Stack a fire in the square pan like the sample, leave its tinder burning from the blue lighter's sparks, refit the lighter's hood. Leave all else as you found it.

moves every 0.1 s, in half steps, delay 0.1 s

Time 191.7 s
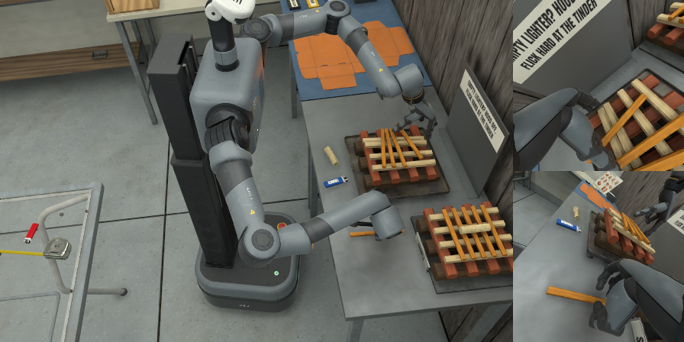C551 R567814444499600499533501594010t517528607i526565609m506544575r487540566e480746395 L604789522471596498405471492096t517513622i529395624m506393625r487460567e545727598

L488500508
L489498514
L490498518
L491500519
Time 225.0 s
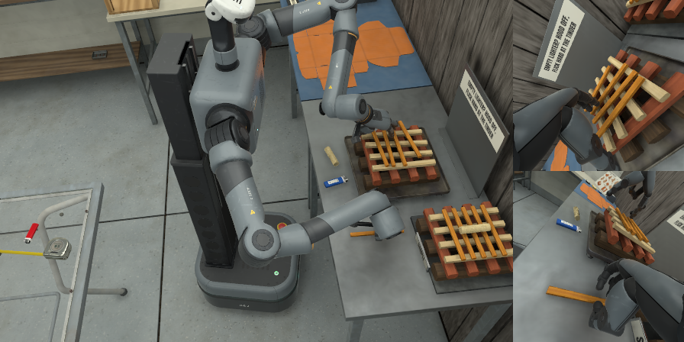C551 R566814444499600499533501594010t517528607i526565609m506544575r487540566e480746395 L574783517492594534401496489096t517513622i529394623m506393624r487460566e548704585

L561486494480498505500e494498525
L556494496479498503500e495502522
L549500497479498503500e496510524
L547506498478498504500e496514524
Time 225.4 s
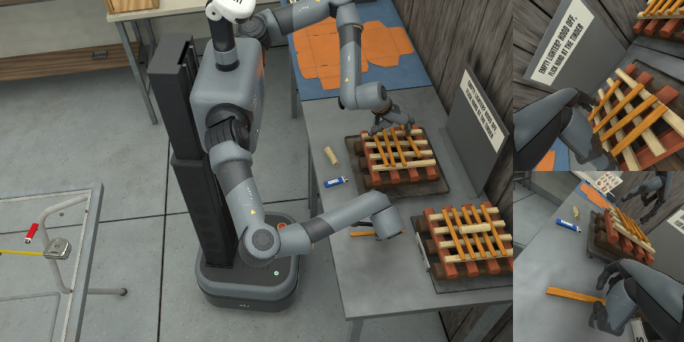C551 R567814444499600499533501594010t517528607i526565609m506544575r487540566e480746395 L585782516488597522401491489096t517513622i529394623m506393624r487460566e547705588

L546506499479500503500
L529504500487500501500
hold
hold
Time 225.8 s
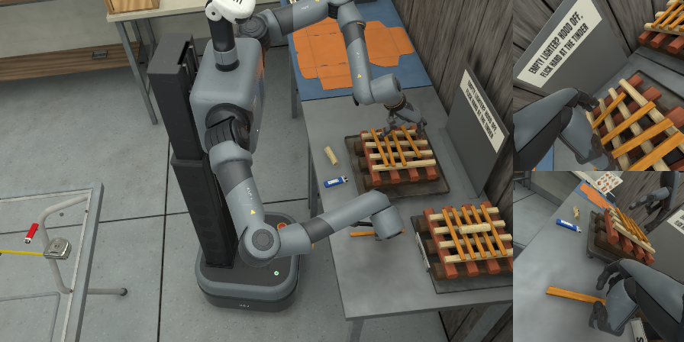C551 R567814444498600499533501594010t517528607i526565609m506544575r487540566e480746395 L594783515486599509401487490096t517513622i529394623m506393624r487460566e547707592

L497498499500500500500
hold
hold
hold
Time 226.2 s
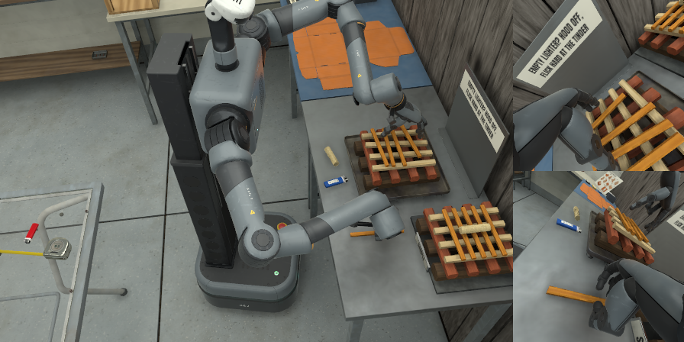C551 R567814444499600499533501594010t517528607i526565609m506544575r487540566e480746395 L594783515486599508401487490096t517513622i529394623m506393624r487460566e547707592

hold
hold
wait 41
L495514504500498500500
L493524508500494500500
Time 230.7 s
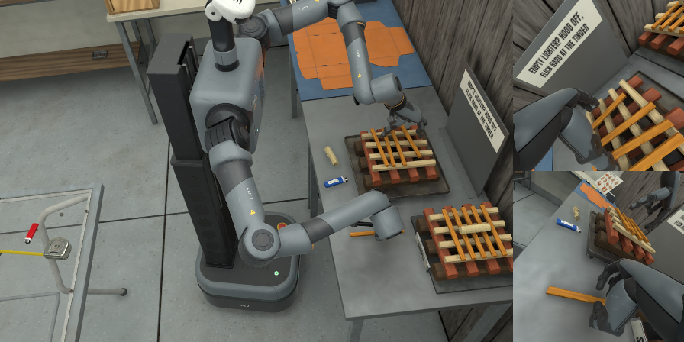C551 R567814444499600499533501594010t517528607i526565609m506544575r487540566e480746395 L593784515486599508401487489096t517513622i529394623m506393624r487460566e547708592

L492524506
L495516503
L491508500
L484502499
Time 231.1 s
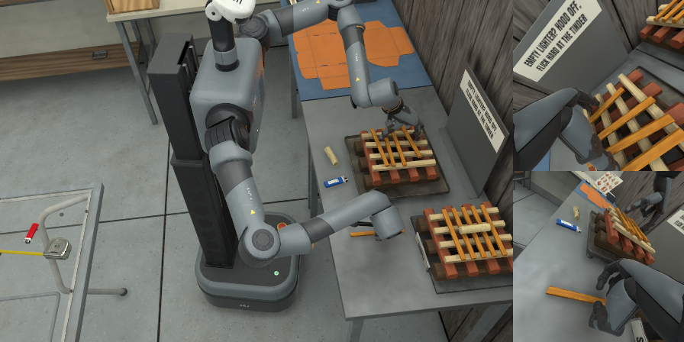C551 R567814444499600499533501594010t517528607i526565609m506544575r487540566e480746395 L592787516486599508402487487096t517513622i529394623m506393624r487460566e547709593

L481498498
L482498499
L482500499
L484500499
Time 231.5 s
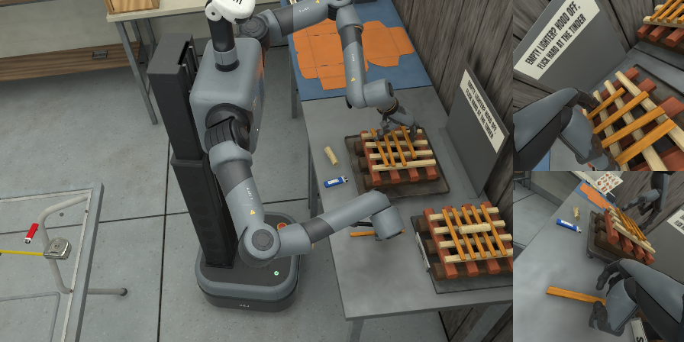C551 R567814444499600499533501594010t517528607i526565609m506544575r487540566e480746395 L588787516486599508402487487096t517513622i529394623m506393624r487460566e547709593

L488500497
L493498499
L499488503
L505476511e493482510
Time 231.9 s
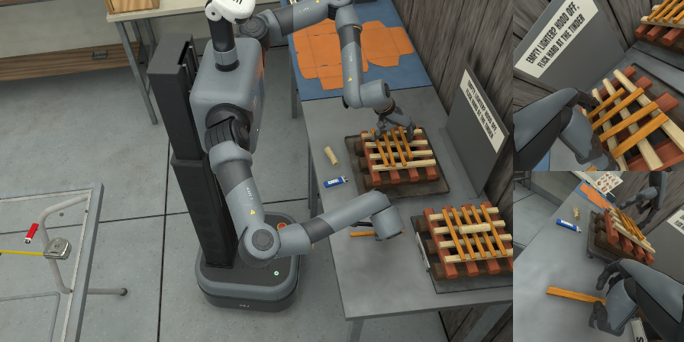C551 R567814444499600499533501594010t517528607i526565609m506544575r487540566e480746395 L586787515485599508402487487096t517513622i529394623m506393624r487460566e547709594

L500478529e488482526
L493486547e480486542
L489492558e475486547
L487494559e472490550
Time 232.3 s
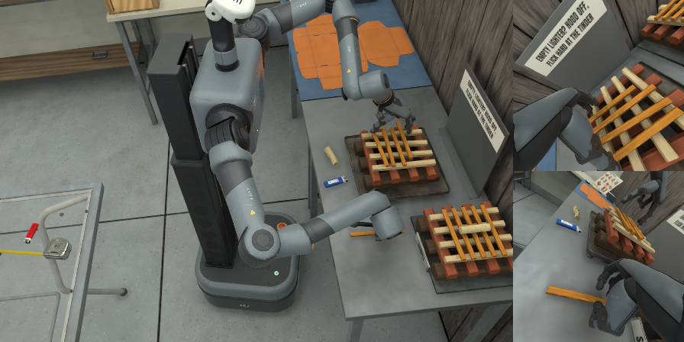C551 R567814444499600499533501594010t517528607i526565609m506544575r487540566e480746395 L585783524486599508402487487096t517513622i529394623m506393624r487460566e543705602

L486498555
L486502555
L486504555
L487504552
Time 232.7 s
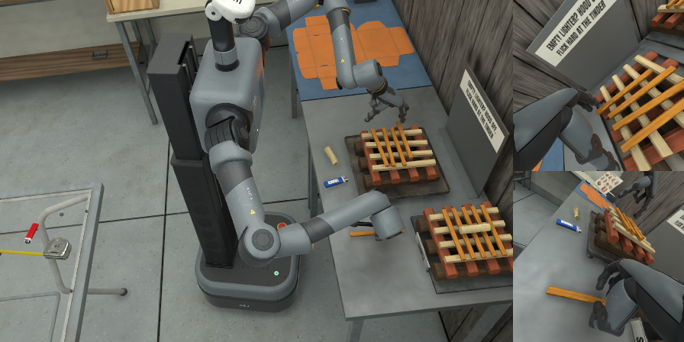C551 R567814444499600499533501594010t517528607i526565609m506544575r487540566e480746395 L583783535486599508402487487096t517513622i529394623m506393624r487460566e538705610

L491510542
L494516529
L498512514
L499506503
